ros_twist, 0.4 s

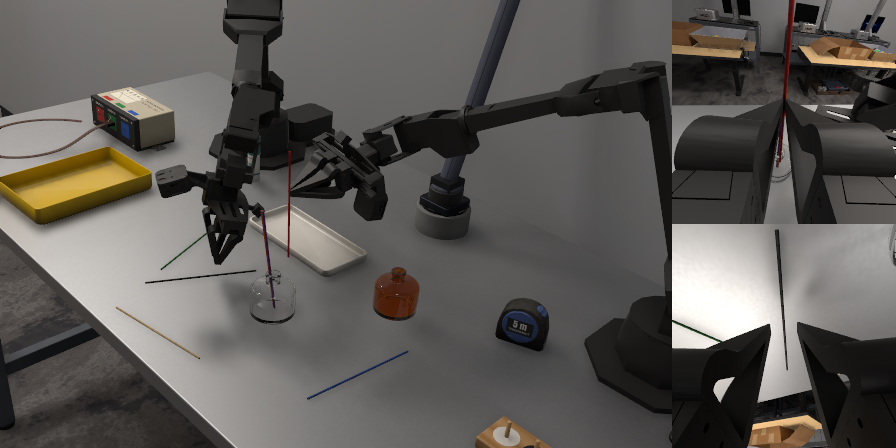R 425 -121 43, 18 -9 -98, 45 89 0, 24. L 385 23 203, 95 -17 -26, -16 -99 6, 2. Camera 1062 784 729, -62 -62 -49, -73 68 6

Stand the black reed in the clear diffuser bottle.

right_twist: {linear: {x: 0.000, y: 0.000, z: 0.000}, angular: {x: 0.00, y: 0.00, z: 0.00}}
right_gripper: {position: 0.024}
left_twist: {linear: {x: 0.012, y: -0.019, z: -0.018}, angular: {x: 0.11, y: -0.05, z: -0.03}}
left_gripper: {position: 0.000}
